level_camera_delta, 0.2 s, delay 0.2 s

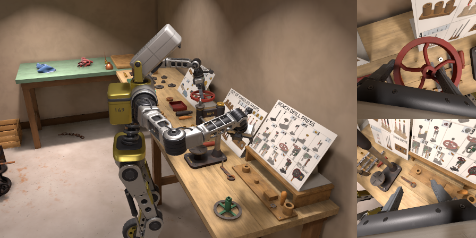R 303 720 1276, 26 79 55, 91 -1 -42, 72. L 173 771 1972, 26 97 -3, -18 2 -98, 104. Base. Camera 1005, 1 44 90, 100 -1 0

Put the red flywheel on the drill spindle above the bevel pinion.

R500500499500500500500 L483431402497525500491 B500500500
